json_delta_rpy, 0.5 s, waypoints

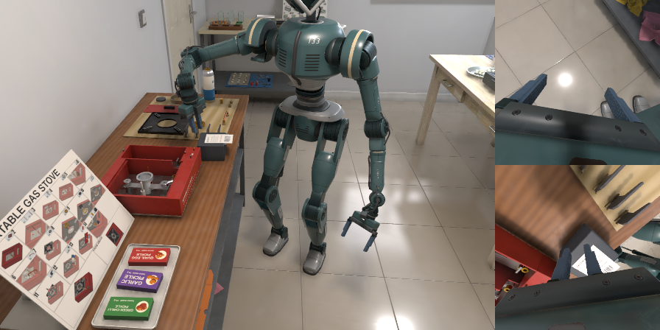R 412 -306 917, -12 7 -99, -99 8 12, 25. L 224 370 467, 51 -17 -84, -34 -94 -2, 110. Base. Camera 1485 633 1618, -71 -46 -53, -54 84 -1

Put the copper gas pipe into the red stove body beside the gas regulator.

{"right": {"position": {"x": -167.7, "y": -38.9, "z": -15.0}, "rotation": {"roll": 0.9, "pitch": 8.7, "yaw": -33.8}}, "left": {"position": {"x": -0.3, "y": 0.0, "z": -0.1}}}
